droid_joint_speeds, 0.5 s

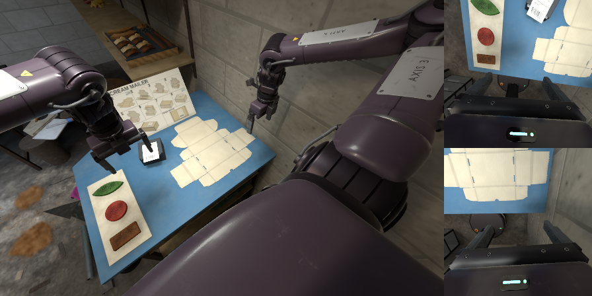R joints -3 114 -15 108 -65 17 109, 373 -490 290, 0 0 -100, 0 -100 0, 110. L joints 110 2 -108 76 -79 23 163, 513 -28 337, 0 0 -100, 0 -100 0, 110. Torso joints 866. Base. Head -42 53. Camera 116 -51 768, 45 -40 -80, -67 -75 0

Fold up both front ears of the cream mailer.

[-0.06, 0.00, 0.07, -0.01, -0.01, 0.00, 0.01, 0.00, -0.01, 0.00, -0.01, -0.03, 0.01, 0.01, -0.03, 0.00, 0.000, -0.001, -0.001, -0.001, 0.00, 0.00]
